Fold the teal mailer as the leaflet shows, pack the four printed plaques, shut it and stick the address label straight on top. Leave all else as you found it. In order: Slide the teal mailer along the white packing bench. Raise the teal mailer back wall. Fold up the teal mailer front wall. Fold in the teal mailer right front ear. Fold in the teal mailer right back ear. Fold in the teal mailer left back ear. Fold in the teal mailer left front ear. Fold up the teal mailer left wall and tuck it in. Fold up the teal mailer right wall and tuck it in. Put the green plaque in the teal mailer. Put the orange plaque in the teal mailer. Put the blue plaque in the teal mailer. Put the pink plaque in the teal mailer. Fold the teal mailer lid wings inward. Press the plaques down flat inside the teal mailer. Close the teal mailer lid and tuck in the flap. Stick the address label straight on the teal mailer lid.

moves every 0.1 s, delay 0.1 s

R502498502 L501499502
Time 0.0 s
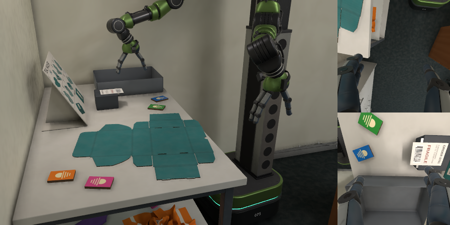C523 R450604646500600500408500461126t500425646i512574647m488574647e503518683 L585603490500600500592500539126t500575645i512426647m488426647e595539566

B500502500
B501506499
B501512498
B502519498
L501500499 B502525497
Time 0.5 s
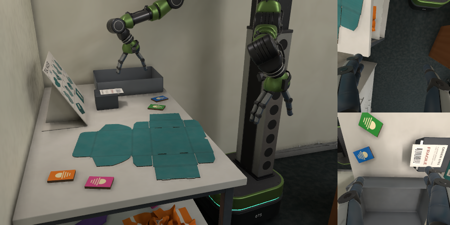C523 R451604643500600500408500461126t500425646i512574647m488574647e504517679 L586603486500600500592500539126t500575645i512426647m488426647e596539561

B503531496
B504536495
B504541495
R502499502 B504545495
B505549494
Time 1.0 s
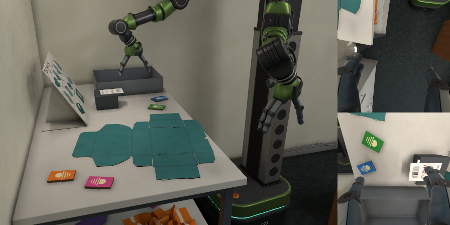C523 R457604626500600500407500463126t500425646i512574647m488574647e510517661 L588603467500600500593500537126t500575645i512426647m488426647e600539542

B506553493
B506556493
B506558493
B506560492
B506562492
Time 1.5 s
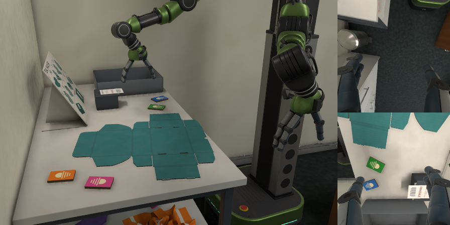C523 R464604600500600500406500466126t500425646i512574647m488574647e519518634 L591604437500600500594500535126t500575645i512426647m488426647e605539512

B506562492
B507562492
B507561492
B506560493
B506558493
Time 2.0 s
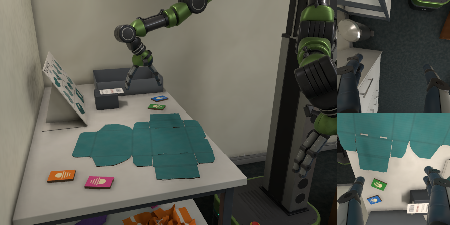C523 R471604572500600500405500468126t500425646i512574647m488574647e527518605 L594604405500600500595500532126t500575645i512426647m488426647e609539480

B506555493
B505552493
B504548494
B504544494
B504539495
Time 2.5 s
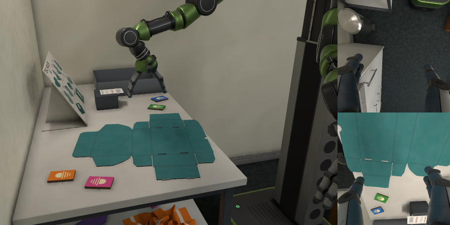C523 R477604549500600500404500471126t500425646i512574647m488574647e533518580 L595604379500600500596500529126t500575645i512426647m488426647e613539454

B504534496
B503528497
B502523497
B502517498
B501511498
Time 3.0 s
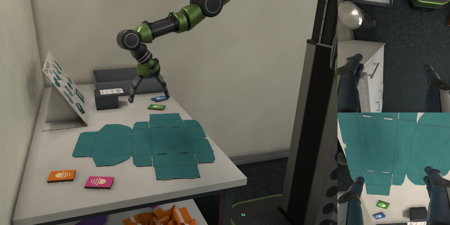C523 R479604536500600501404500472126t500425646i512574647m488574647e536518567 L595604365500600500596500528126t500575645i512426647m488426647e614539440

hold
hold
hold
hold
hold
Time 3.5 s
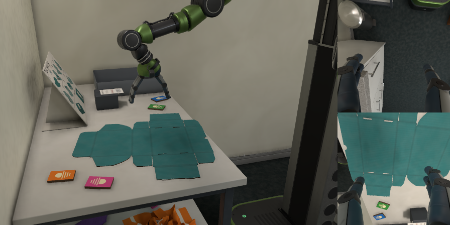C523 R480604536500600500404500472126t500425646i512574647m488574647e536518566 L595603365500600500596500528126t500575645i512426647m488426647e614539439

hold
Lt500495502i500503501m500503501
Lt500469510i500516506m500516506
Lt500437509i500538510m500538510
Lt500413494i500548509m500548509
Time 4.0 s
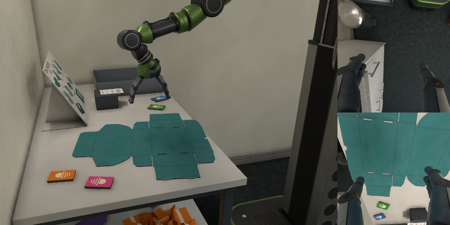C523 R480604536500600500404500472126t500425646i512574647m488574647e536518566 L595604365500600500596500528086t500545655i512442652m488442652e614539439

Lt500417477i500544504m500544504
Lt500448477i500527500m500527500
Lt500476485
Lt500486490
Lt500486490
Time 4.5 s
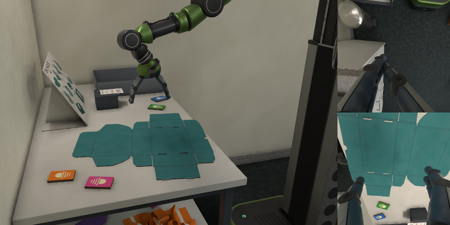C523 R480604536500600500404500472126t500425646i512574647m488574647e536518566 L595604365500600500596500528000t500478643i512475657m488475657e614539439

Rt500504502i500498501m500498501
Rt500530510i500488505m500488505 Lt500486489i500510500m500510500
Rt500563509i500466510m500466510 Li500509500m500509500
Rt500587494i500444508m500444508
Rt500583477i500448503m500448503 Lt500486489
Ri500466499m500466499 Lt500485487i500513499m500513499
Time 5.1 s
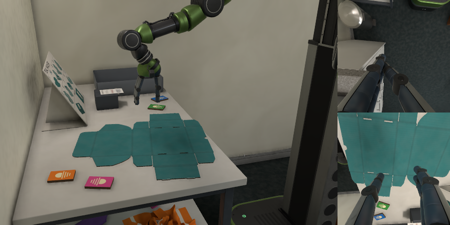C523 R480604536500600500404500472017t500500652i512533657m488533657e536518566 L595603365500600500596500528000t500479643i512474658m488474658e614539439

Rt500524485 Li500513499m500513499
Rt500516489
Rt500515490 Lt500482485
R502501503499500501500t500515489i500487499m500487499 L493500505499501501500t500481484i500512499m500512499
R502506504498499503500i500488499m500488499 L476503512498504503500t500481483
